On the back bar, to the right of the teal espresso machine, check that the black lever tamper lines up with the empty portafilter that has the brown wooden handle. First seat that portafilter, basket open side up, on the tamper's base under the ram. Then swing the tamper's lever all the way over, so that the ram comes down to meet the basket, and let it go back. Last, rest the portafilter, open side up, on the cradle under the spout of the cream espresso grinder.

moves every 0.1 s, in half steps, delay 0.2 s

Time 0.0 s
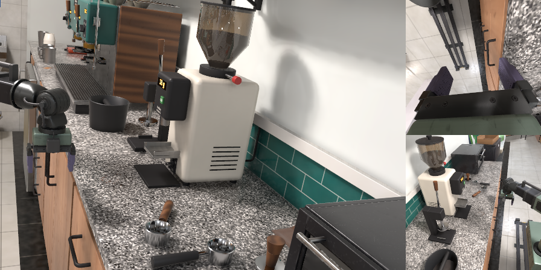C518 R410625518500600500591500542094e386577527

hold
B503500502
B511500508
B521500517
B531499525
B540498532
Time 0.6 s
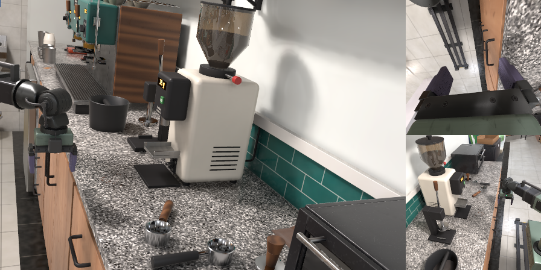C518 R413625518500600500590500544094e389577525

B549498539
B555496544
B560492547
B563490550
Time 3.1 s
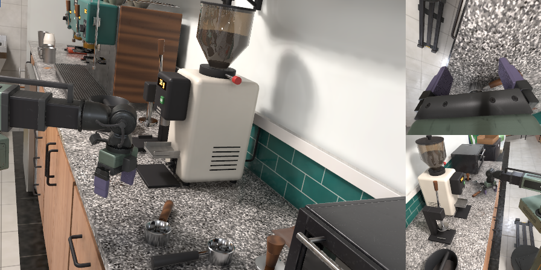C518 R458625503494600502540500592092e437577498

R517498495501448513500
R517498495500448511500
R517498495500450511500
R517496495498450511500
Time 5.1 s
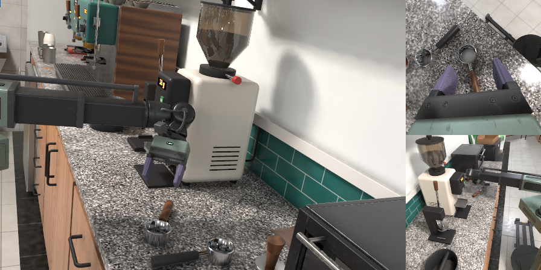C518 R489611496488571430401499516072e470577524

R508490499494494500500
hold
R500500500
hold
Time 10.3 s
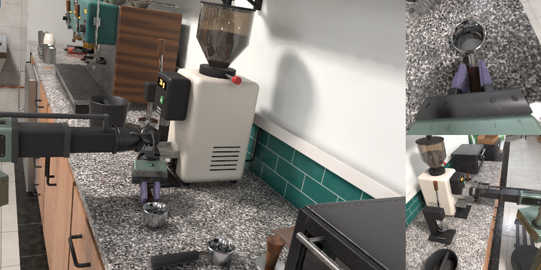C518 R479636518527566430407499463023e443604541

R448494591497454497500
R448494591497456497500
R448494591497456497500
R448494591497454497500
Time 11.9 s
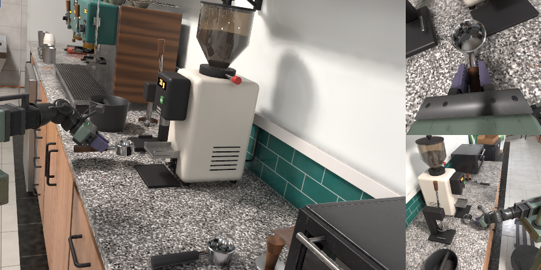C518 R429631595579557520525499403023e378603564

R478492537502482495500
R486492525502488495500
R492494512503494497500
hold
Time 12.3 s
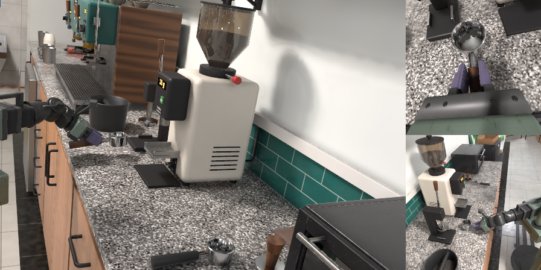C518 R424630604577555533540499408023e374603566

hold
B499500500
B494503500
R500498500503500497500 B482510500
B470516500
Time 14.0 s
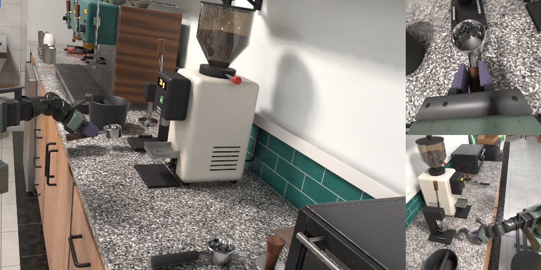C518 R418630622577554534541500409023e368604584

R560500532
R559500531500500500500
R556500528
R550502523500500500500
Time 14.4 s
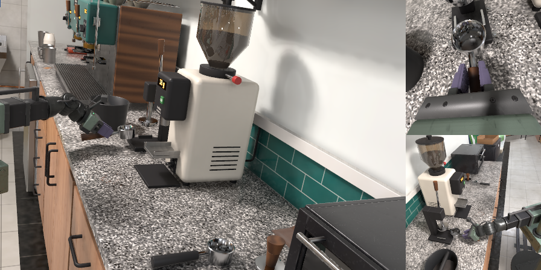C518 R431631629576556534541500409023e381604592

R547504520499500503500
R540504519499500503500
R534502515499502503500
R523506510499500503500
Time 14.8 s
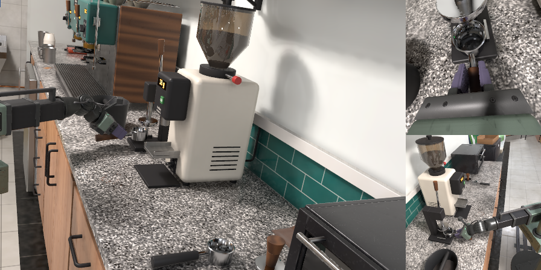C518 R442633635574559533541500409023e391604598

R514508508498500505500
R507506502498500505500
R504504500498500505537
hold
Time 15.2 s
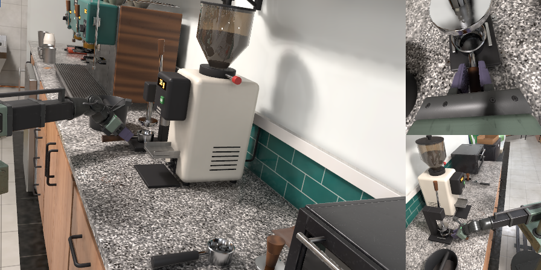C518 R446635636571563532541500409023e396604601

hold
hold
hold
hold
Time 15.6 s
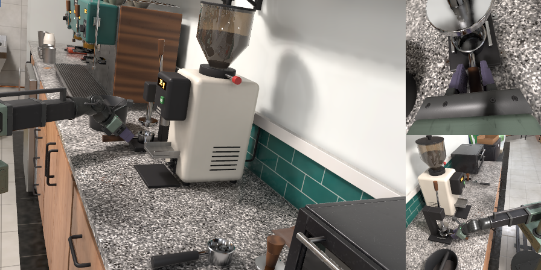C518 R446635636570564531541500409044e397604601

hold
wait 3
R500498500
R500490500e500490500
R500478500e500478500
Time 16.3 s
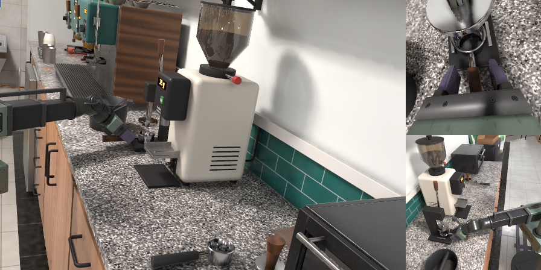C518 R446635636570564531541500409060e397604601

R500466500e500466500
R500458500e500460500
R500450500e497456499
R500446500e497458497
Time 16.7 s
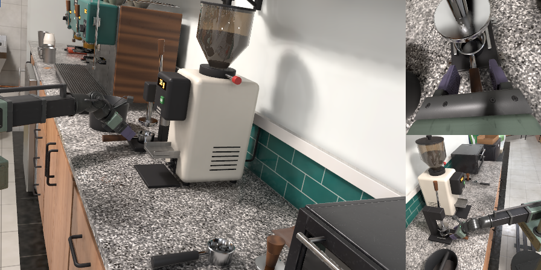C518 R446629636570564531541500409060e397597601

R500448500e497458499
R500448500e497458499
R500450500e500458500
R500452500e500458500
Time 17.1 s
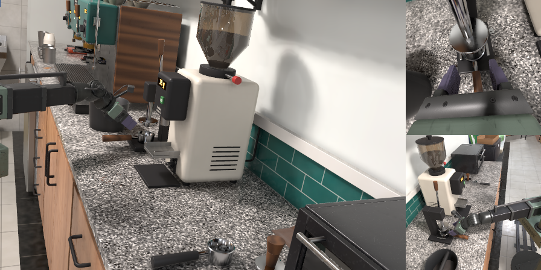C518 R446619636571563532541500409060e396587601

R500448500e500458500
R500450500e500458500
R500452500e500458500
R500450500e500458500
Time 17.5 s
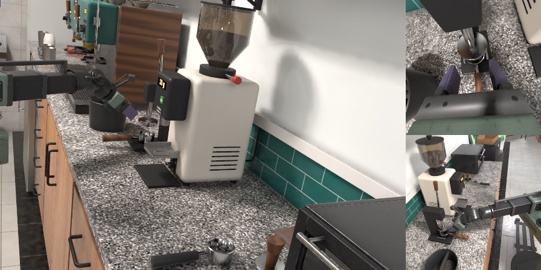C518 R446608636572562532541500409060e396577601

R500448500e500458500
R500450500e500458500
R500450500e500458500
R500452500e500458500
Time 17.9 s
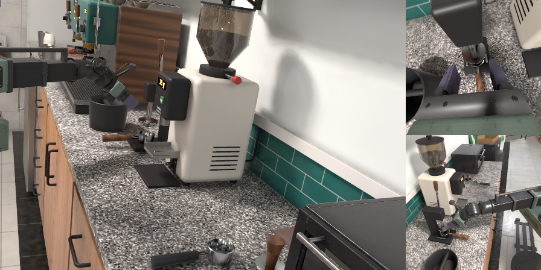C518 R446598636572562532541500409060e396567601

R500452500e503458501
R501458502e503458501
R500466500e505462502
R500480500e503476501
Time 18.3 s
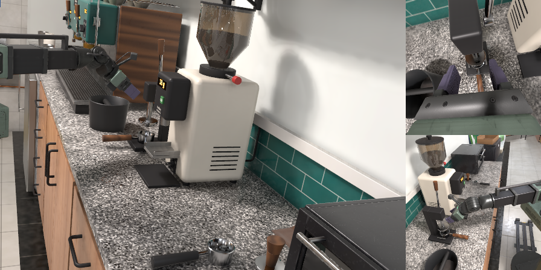C518 R446589636571563532541500409060e397557601

R500494500e502492499
Re502500499
hold
hold
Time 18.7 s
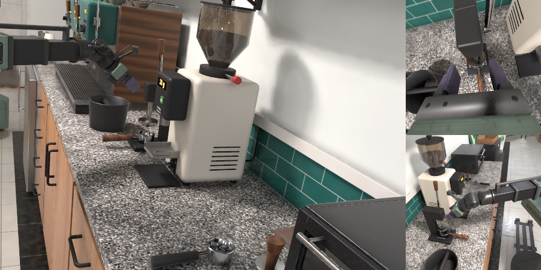C518 R446585636570564531541500409060e397554601

R507480495506500489500
R513460489511500474500
R513444484516500464500
R517432483520500458500
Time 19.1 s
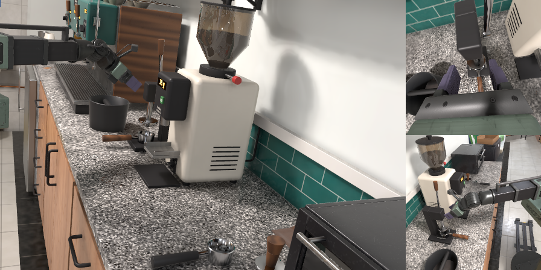C518 R448581635576556534541500409060e395554599

R519422482521500455500
R517414483520500453500
R519412488522500451500
R521410494522498451500
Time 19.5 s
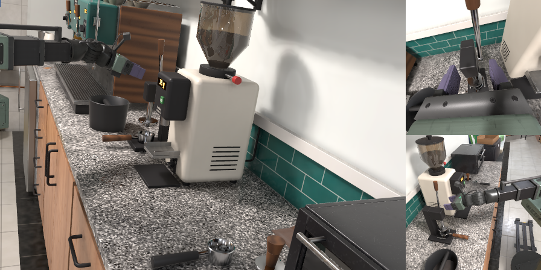C518 R451565631589523539541500409060e393554592

R526410501522498451500
R527410504522500453500
R532418511521500455500
R536428516518498459500
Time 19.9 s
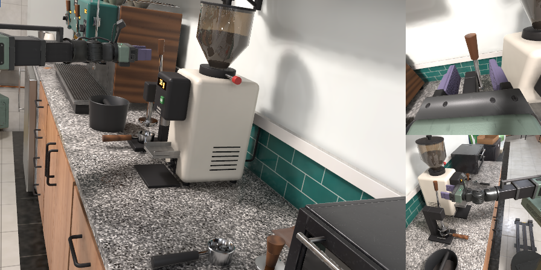C518 R457546631590485540541500409060e397554592

R541450518513498472500
R544472519507500484486
R537486518503500492500
R528494513503500497460
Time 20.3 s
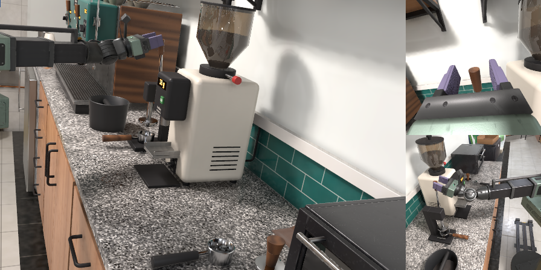C518 R466536634585463539541500409060e408554597

R516496507501500497460
R505498502499500498460
R500500500500500500460
hold
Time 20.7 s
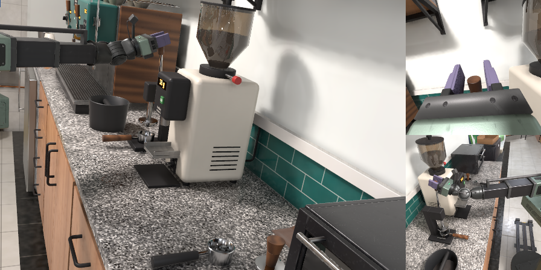C518 R470535636584461538541499409026e412554599

R498500501
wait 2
R474506489500500504500
R446516476497500508500
R427528468493500516500
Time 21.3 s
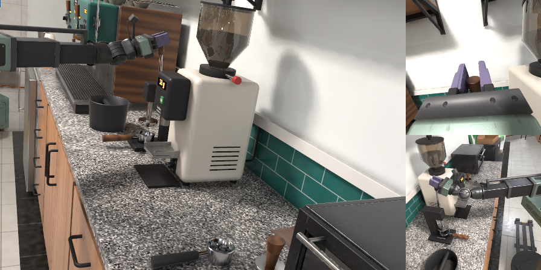C518 R470535636584462538541500409023e410554598

R422542464490500523500
R424554465486498529500
R430560469485498534500
R440564474486500536500
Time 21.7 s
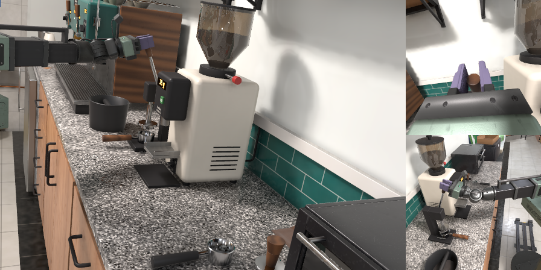C518 R453542628589476540541500409024e392554588

R448564477484500536500
R456566481484500536500
R460566481484500536500
R466568483483500534500
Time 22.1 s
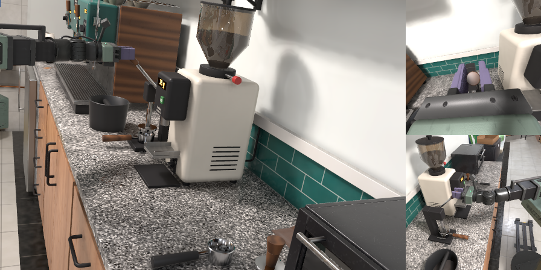C518 R441555623591504541541500409024e381554582

R471564486483500534500
R477558490485500534500
R482552492487500528500
R487544494488500524500
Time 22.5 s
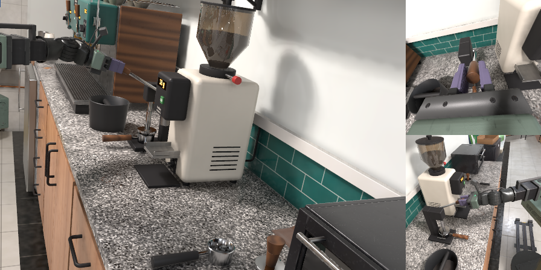C518 R434569620587531539541500409023e377554580

R490534497491500521500
R495526498494500517500
R496518500494500513500
R498510501
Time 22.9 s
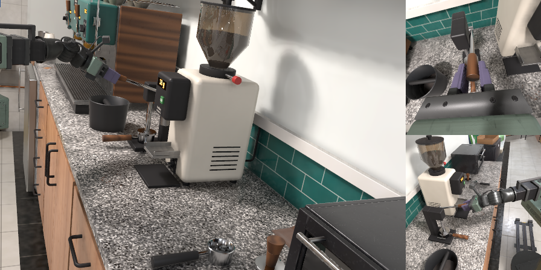C518 R431577618581547536541500409023e378554580

hold
hold
R501504502499500503500
R500506500
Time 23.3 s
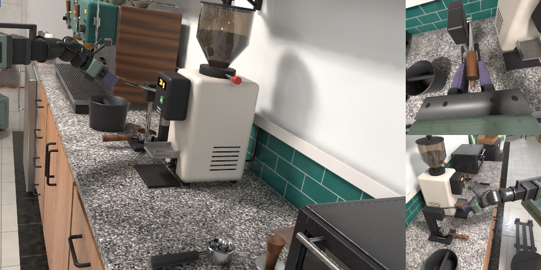C518 R431578618578551535541500409023e378554581

hold
hold
R505490502503500492500
R508474505508500482500
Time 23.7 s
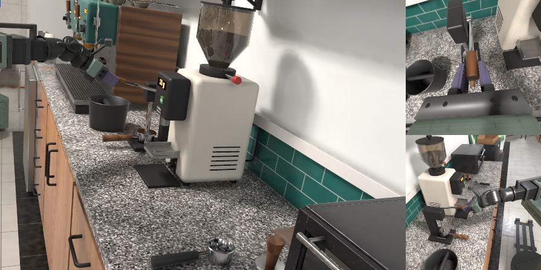C518 R431579618578552535541500409023e378554581

R514458508511500474500
R518448508514500469500
R521442511515500466500
R524440512517500466500
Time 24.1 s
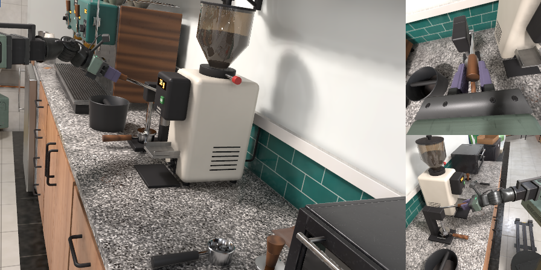C518 R433571619585536538541500409023e377554580

R529438514517500466500
R532436516517500466500
R537436518517498466500
R542436520515498466500
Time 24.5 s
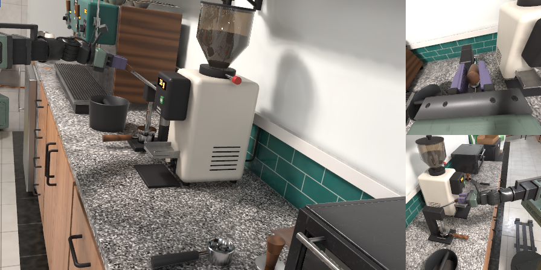C518 R439559622591510540541500409023e380554582

R550436523514500464500
R558438527515500466500
R565442530516500468500
R569448533513500472500
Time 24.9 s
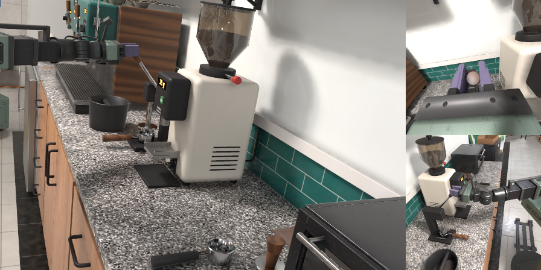C518 R449546627590483541541500409024e390554587

R566460532508500477500
R558472529506500483500
R547482522505500490500
R534488517503500492536
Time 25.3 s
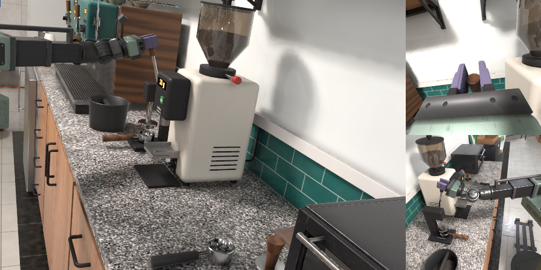C518 R464537633585465539541500409023e406554596

R516492509
hold
hold
R500500500
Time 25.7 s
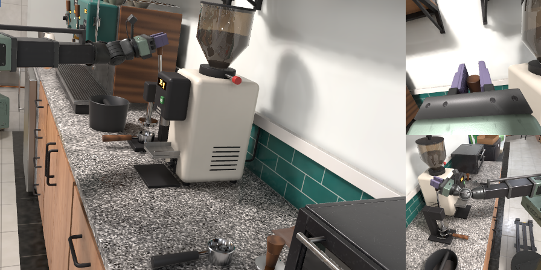C518 R469535636584462538541500409034e411554598

hold
hold
hold
hold
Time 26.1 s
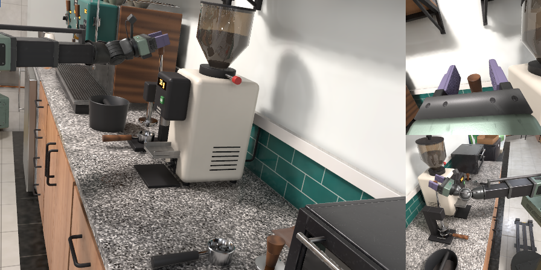C518 R469535635584462538541500409059e411554598

R477504490
R451510478498500505500
R444534477491500521500
R448560482483500534500
R460578490480500542500
